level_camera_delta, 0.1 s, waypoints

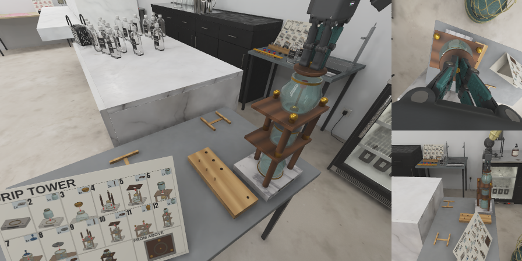R 294 153 461, 1 100 1, -83 1 -55, 7. Camera 1382, 0 64 77, 100 0 0

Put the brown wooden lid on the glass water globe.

R502509502500500500493
